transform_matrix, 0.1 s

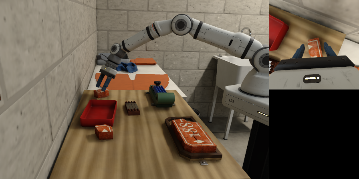R 663 -509 56, 48 5 -88, 10 -100 0, 68. Base. Camera 1018 586 436, -44 -84 -32, -89 45 3
matrix: 0.871 0.096 0.481 0.663 0.082 -0.995 0.050 -0.509 0.484 -0.005 -0.875 0.056; gripper: 0.068
base: 0.000 0.000 0.000

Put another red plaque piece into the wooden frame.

matrix: 0.871 0.095 0.482 0.663 0.081 -0.995 0.050 -0.510 0.484 -0.005 -0.875 0.037
